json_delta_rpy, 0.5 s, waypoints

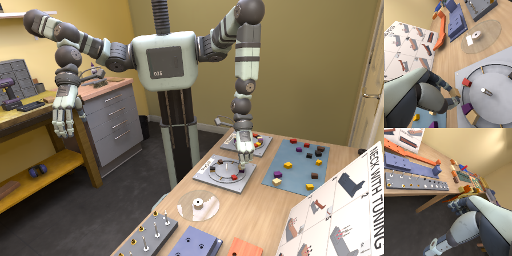R 519 -233 272, 0 0 -100, 100 0 0, 81, tips 13 -10 103, 18 89 104, 3 90 105, -11 90 102. L 467 251 54, 0 -1 -100, -100 2 0, 5, tips 13 -28 104, 13 -54 105, 6 -38 52, -8 -35 47. Base. Camera 1124 117 526, -90 -3 -43, 1 100 -9

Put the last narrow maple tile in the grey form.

{"right": {"position": {"x": -0.1, "y": -0.8, "z": -0.1}}, "left": {"position": {"x": 23.8, "y": -45.7, "z": -7.4}, "rotation": {"roll": 0.2, "pitch": 0.1, "yaw": 4.5}, "grip": 0.00, "thumb": {"thumb_x": 1.2, "thumb_y": -12.6, "thumb_z": -4.5}, "index": {"index_x": 2.4, "index_y": 12.4, "index_z": -4.0}, "middle": {"middle_x": 0.0, "middle_y": 0.0, "middle_z": -0.1}, "ring": {"ring_x": 0.0, "ring_y": -0.8, "ring_z": -0.7}}}
